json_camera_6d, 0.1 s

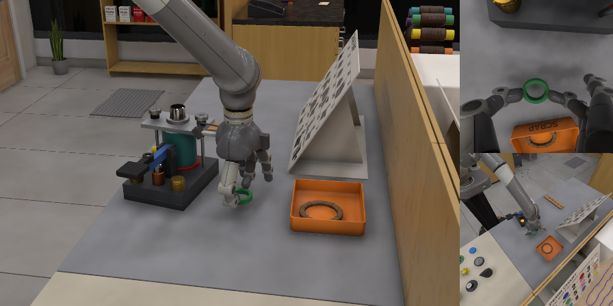R 24 88 1208, 4 89 46, 38 -44 81, 43, tips 0 -35 158, 30 98 175, 0 31 160, -30 98 175. Base. Camera 625, -2 -91 -42
{"arm": {"position": [0.024, 0.088, 1.208], "rotation": [-0.924, -0.148, 0.354, 0.382, -0.440, 0.812], "gripper": 0.043, "thumb": [0.000, -0.035, 0.158], "index": [0.030, 0.098, 0.175], "middle": [0.000, 0.031, 0.160], "ring": [-0.030, 0.098, 0.175]}, "base": [0.000, 0.000, 0.000]}

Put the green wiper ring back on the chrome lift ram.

{"arm": {"position": [0.023, 0.083, 1.207], "rotation": [-0.923, -0.148, 0.354, 0.382, -0.441, 0.812], "gripper": 0.028, "thumb": [0.000, -0.029, 0.156], "index": [0.030, 0.096, 0.176], "middle": [0.000, 0.022, 0.157], "ring": [-0.030, 0.095, 0.176]}, "base": [0.000, 0.000, 0.000]}
